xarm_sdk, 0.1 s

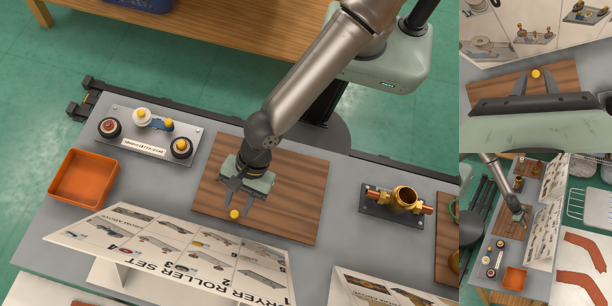R 645 -199 60, 44 -6 -90, -14 -99 0, 35. Camera 887 -168 843, -42 -10 -90, -30 95 3
arm.set_servo_cartesian([645.1, -199.2, 60.4, 180.0, -26.4, -8.2])
arm.set_gripper_position(269)

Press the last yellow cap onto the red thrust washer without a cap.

arm.set_servo_cartesian([645.1, -199.2, 59.4, 179.9, -26.5, -8.1])
